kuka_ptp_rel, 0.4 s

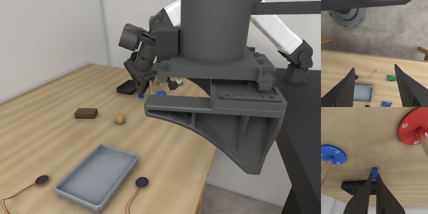R joints 16 52 67 39 111 42, 584 -183 22, 45 -25 -86, 49 87 1, 10. L joints 1 6 89 87 91 2, 307 299 220, -2 2 -100, -3 100 2, 75. Camera 353 502 366, 20 -85 -49, -98 -22 -2

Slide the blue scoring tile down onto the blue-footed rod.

R: PTP_REL {A1 0.53, A2 -2.12, A3 0.94, A4 2.04, A5 1.13, A6 -1.94}
R: GRIP(0.0)
